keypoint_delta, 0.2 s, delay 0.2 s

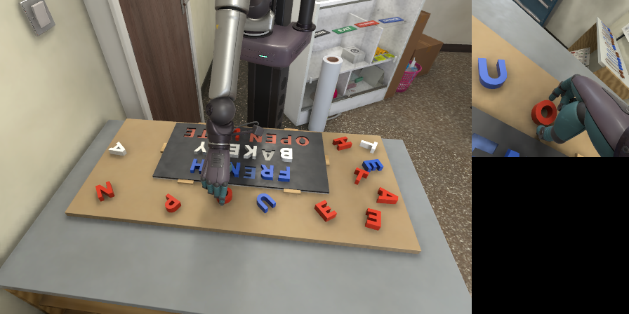R -46 639 486, 0 100 0, -12 0 -99, 34, tips 15 12 125, 15 79 126, 6 43 74, -10 40 66, -21 40 59. Base. Camera 682, -1 71 70, 100 2 0

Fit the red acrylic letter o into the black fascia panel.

R500504500497499479502499520t501507499i501490499m500500499r500500499l500500500 B500500500
